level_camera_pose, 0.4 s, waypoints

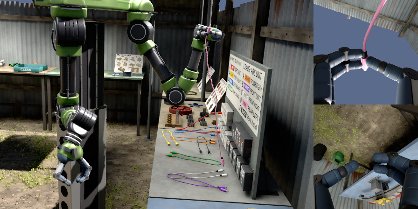R -266 573 1081, 17 97 -20, 76 0 65, 24, tips 0 -21 130, 12 20 130, -12 20 130. L 223 31 1464, -33 -11 -94, 92 16 -35, 4, tips 0 9 126, 12 -12 130, -12 -12 131. Base. Camera 766, 1 24 97, 100 -5 0
R434643520517597480576500565024t500500500i500500500m500500500 L556508616467489406592516465004t500500500i500500500m500500500 B500500500

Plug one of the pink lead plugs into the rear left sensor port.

Rt500499500 L556508616467489406592516465000t500486489i500514492m500515491
